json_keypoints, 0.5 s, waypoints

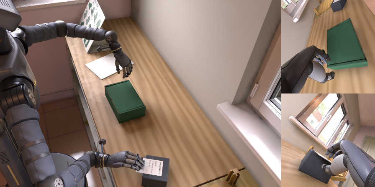R 477 -427 896, 76 -45 -47, 41 -24 88, 30, tips 15 25 125, 21 69 125, 4 69 125, -12 70 121, -27 72 109. L 591 145 947, -1 1 -100, -39 92 1, 35, tips 15 -22 125, 21 -72 125, 4 -72 125, -12 -72 122, -28 -74 109. Base. Camera 208 -1020 1945, 29 67 -69, 93 -37 4
{"right": {"points": [386.7, -372.4, 952.8, 467.2, -420.7, 874.1, 487.4, -432.8, 917.9], "thumb": [15.0, 24.6, 124.5], "index": [21.1, 69.3, 125.1], "middle": [4.0, 69.5, 125.1], "ring": [-12.2, 69.9, 121.2], "little": [-27.3, 72.0, 109.3]}, "left": {"points": [591.7, 143.3, 1067.2, 580.2, 170.3, 947.6, 601.6, 119.3, 946.8], "thumb": [14.9, -21.7, 124.6], "index": [20.8, -71.9, 125.2], "middle": [3.9, -72.1, 125.3], "ring": [-12.0, -72.0, 121.5], "little": [-27.6, -74.4, 109.0]}, "base": [0.0, 0.0, 0.000]}

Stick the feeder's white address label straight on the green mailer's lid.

{"right": {"points": [386.6, -372.5, 952.8, 470.9, -423.1, 882.2, 483.6, -430.7, 909.7], "thumb": [15.1, 34.9, 124.5], "index": [21.0, 61.0, 125.1], "middle": [4.1, 59.1, 125.1], "ring": [-12.2, 61.6, 121.2], "little": [-27.3, 61.7, 109.4]}, "left": {"points": [591.7, 143.0, 1067.4, 580.2, 169.9, 947.8, 601.5, 119.2, 947.0], "thumb": [14.8, -22.2, 124.7], "index": [20.8, -71.3, 125.3], "middle": [3.9, -71.7, 125.0], "ring": [-12.0, -72.0, 121.6], "little": [-27.7, -74.9, 109.0]}}
